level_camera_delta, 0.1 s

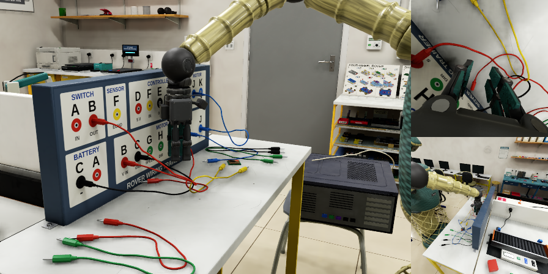R -68 300 986, 0 100 -1, 27 -1 -96, 38. Camera 1233, 0 25 97, 100 -1 0

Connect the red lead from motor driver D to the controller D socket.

R480528494501500500500
